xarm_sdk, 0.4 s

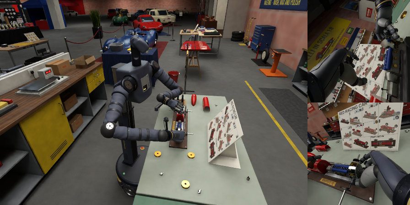R 463 -168 102, -23 78 -59, 96 27 -1, 35, tips 15 12 125, 15 78 125, 6 45 62, -10 43 56, -22 42 51. L 442 -34 182, 81 9 -58, -49 65 -58, 44, tips 15 -6 125, 15 -87 126, 6 -43 74, -10 -40 66, -21 -40 59. Base. Camera 728 -1092 892, -39 78 -49, 90 43 -3
right.set_servo_cartesian([462.5, -168.1, 102.0, -179.3, -54.0, 105.3])
right.set_gripper_position(307)
right.move_thumb(15.1, 11.9, 124.6)
right.move_index(14.6, 77.8, 125.2)
right.move_middle(6.0, 45.5, 62.3)
right.move_ring(-10.1, 43.3, 55.6)
right.move_little(-22.0, 42.2, 50.9)
left.set_servo_cartesian([441.7, -34.3, 182.2, -134.7, 35.2, -113.2])
left.set_gripper_position(387)
left.move_thumb(15.1, -6.4, 124.6)
left.move_index(15.0, -86.8, 125.6)
left.move_middle(6.3, -43.4, 73.8)
left.move_ring(-9.7, -40.3, 65.8)
left.move_little(-21.0, -39.5, 59.3)
base.move(0.0, 0.0, 0.0)

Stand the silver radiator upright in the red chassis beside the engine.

right.set_servo_cartesian([463.0, -167.9, 96.0, -181.7, -55.0, 106.8])
right.set_gripper_position(170)
right.move_thumb(16.3, 29.8, 122.3)
right.move_index(17.2, 59.6, 122.2)
right.move_middle(6.0, 45.0, 62.7)
right.move_ring(-10.4, 42.7, 55.6)
right.move_little(-21.6, 42.2, 51.1)
left.set_servo_cartesian([441.7, -34.2, 182.5, -134.7, 35.2, -113.2])
left.set_gripper_position(389)
left.move_thumb(14.8, -6.6, 124.6)
left.move_index(15.0, -87.0, 125.6)
left.move_ring(-9.8, -40.7, 65.4)
left.move_little(-21.6, -39.6, 58.9)
